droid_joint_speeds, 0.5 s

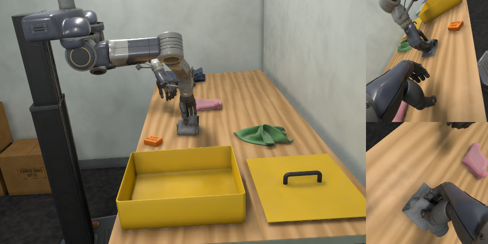R joints 3 87 -122 70 102 -48 -17, 454 17 47, -7 -43 -90, 14 89 -44, 12, tips 15 36 123, 21 62 125, 4 63 124, -13 59 122, -28 60 109. L joints 89 55 -91 96 92 -73 -65, 397 279 99, 2 -7 -100, -38 92 -7, 49, tips 15 -15 124, 21 -79 125, 4 -79 125, -12 -80 122, -28 -82 110. Torso joints 626. Base. Camera 233 -1414 639, 13 92 -38, 98 -18 -8

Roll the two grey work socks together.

[0.20, -0.02, 0.04, 0.15, -0.01, 0.26, -0.09, 1.00, 0.000, 0.000, 0.000, 0.000, 0.000, 0.000, 0.000, 0.000, 0.000, 0.000, 0.000, 0.000, 0.000, 0.000, 0.000, 0.00, 0.01, 0.01, 0.00, 0.00, 0.00, 0.01, 0.49, 0.000, 0.000, 0.000, 0.000, 0.000, 0.000, 0.000, 0.000, 0.000, 0.000, 0.000, 0.000, 0.000, 0.000, 0.000, -0.003, 0.000, 0.000, 0.000]
